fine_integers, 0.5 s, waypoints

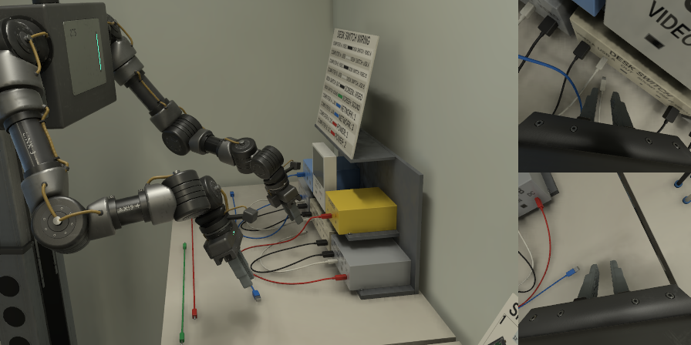R 537 -264 909, 42 0 -91, 0 -100 0, 22. L 623 207 860, 35 25 -90, 57 -82 0, 24. Base. Camera 698 -1356 1486, -11 95 -29, 99 10 -5
53666,-26366,90856,30662,4,6835,2181,62320,20722,86018,-28057,-8824,-6344,2400,0,0,0

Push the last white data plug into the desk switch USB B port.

53626,-26343,90889,30673,-9,6822,2181,63369,21899,81458,-27807,-9544,-6176,2400,9,0,-1
